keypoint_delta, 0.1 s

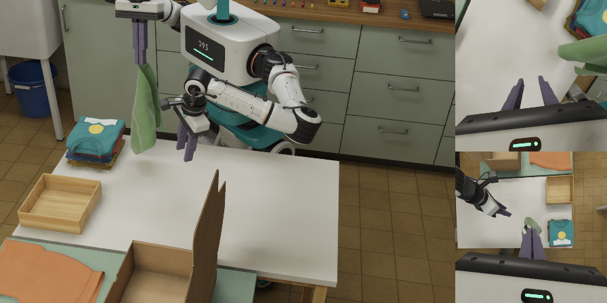R -222 805 1530, 0 96 -29, -94 10 32, 2. L -90 1032 1402, -15 98 15, -49 -20 85, 40. Base. Camera 1184, 2 59 81, 100 -3 0

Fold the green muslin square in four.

R500500500496501501504500498 L500500500 B500500512
